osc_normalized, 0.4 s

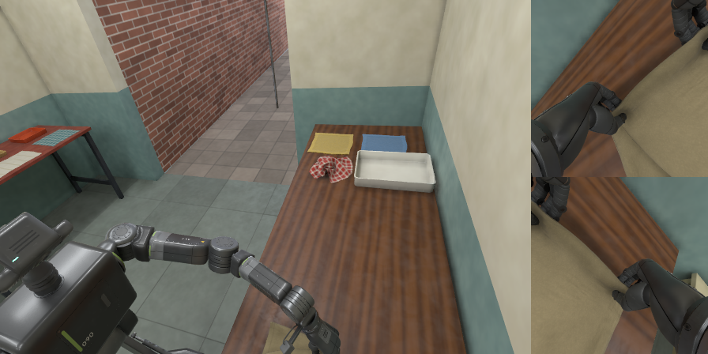R 676 -42 53, -20 -3 -98, 97 13 -21, 2, tips 17 43 122, 22 61 126, 4 60 126, -12 55 122, -28 56 109. L 681 154 53, -20 3 -98, -96 17 21, 3, tips 17 -43 122, 21 -62 126, 4 -61 125, -13 -57 122, -28 -58 109. Base. Camera 766 -214 986, -33 75 -58, 94 31 -13

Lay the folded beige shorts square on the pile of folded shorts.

[0.056, 0.004, 0.000, -0.001, -0.007, 0.014, 0.53, -0.023, -0.212, 0.072, 0.003, 0.119, 0.037, -0.006, 0.076, 0.021, 0.000, 0.047, 0.005, 0.000, 0.052, 0.000, 0.062, -0.015, 0.001, 0.000, -0.021, 0.000, 0.60, -0.023, 0.206, 0.078, 0.002, -0.116, 0.043, -0.002, -0.064, 0.021, -0.001, -0.046, -0.005, 0.000, -0.045, 0.000, 0.000, 0.000, 0.000]
